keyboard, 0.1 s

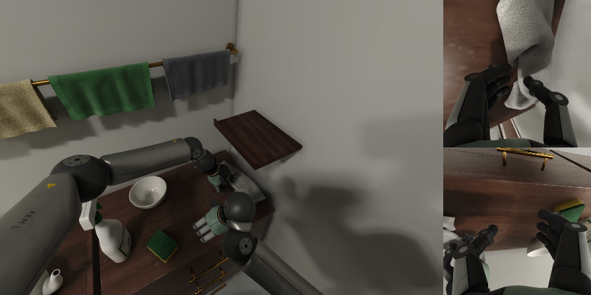R -36 617 289, -34 90 26, -75 -10 -65, 69, tips 0 -44 145, 23 43 146, 0 43 146, -23 43 147. L 31 661 493, 41 88 23, 77 -47 42, 22, tips 0 20 145, 23 -19 147, 0 -19 147, -23 -19 146. Base. Head -8 42. Camera 706, 0 67 74, 100 0 0

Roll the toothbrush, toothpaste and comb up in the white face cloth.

L> r2
